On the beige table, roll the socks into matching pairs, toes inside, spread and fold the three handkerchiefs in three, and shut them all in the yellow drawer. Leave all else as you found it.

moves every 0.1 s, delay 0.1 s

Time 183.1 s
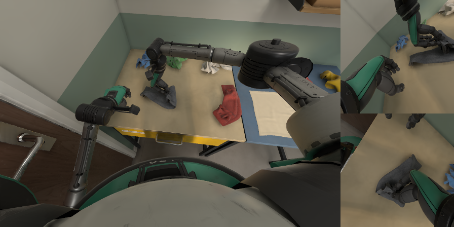C562 R498617343562577484425564518003t515533626i520551626m504551625r487547622l473549609e559548311 L453608323499597526502526404041t515481624i521425625m504425625r487425622l472423609e434599210 E492557

R494512502498502492500
R497513501499502493500
R498513501499502493500
R499509501
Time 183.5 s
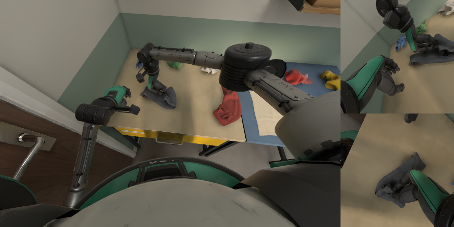C562 R496622344571567480435574518003t515533626i520550626m504551625r487547622l473549609e546550309 L453608323499597526502526404041t515481624i521425625m504425625r487425622l472423609e434599210 E492557

R499504500
hold
hold
R503497500499500497500
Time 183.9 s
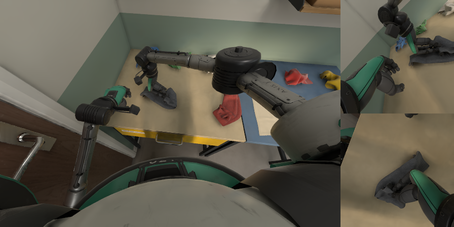C562 R496624344573564478438577518003t515533626i520550626m504551625r487547621l473549609e542551308 L453608323499597526502526404041t515481624i521425625m504425625r487425622l472423609e434599210 E492557

R505495499499500494500
R506495498498500493500
R507497498498500493500
R507500498498500495500
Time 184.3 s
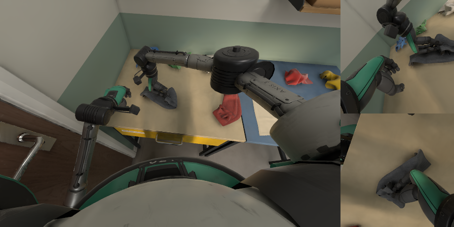C562 R497623343577559477443580517003t515533626i520550626m504551625r487547621l473549609e541550308 L453608323499597526502526404041t515481624i521425625m504425625r487425622l472423609e434599210 E492557

R506502498499500496500
R507506498499500497500
R507507498
R505505498500500498500
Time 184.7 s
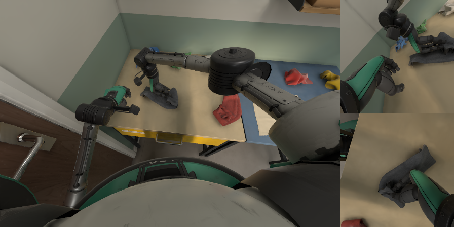C562 R500623343581554476448584515003t515533626i520550626m504551625r487547621l473549609e539551307 L453608323499597526502526404041t515481624i521425625m504425625r487425622l472423609e434599210 E492557

R502502499500500499500
hold
hold
hold
